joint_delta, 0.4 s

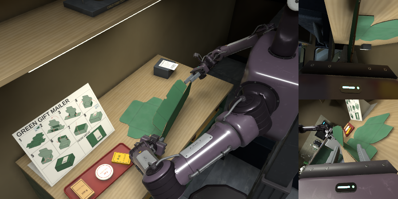R joints 26 69 -64 72 -19 69 75, 449 -310 162, 26 95 -18, 66 -31 -68, 50. L joints 59 62 -103 98 -18 29 36, 406 113 121, 4 -85 -53, 100 4 1, 4. Torso joints 875. Base. Camera 64 793 1076, 37 -63 -68, -87 -50 -1

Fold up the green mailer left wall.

R498502502503501499501500 L542318500221311730660496 B500500500
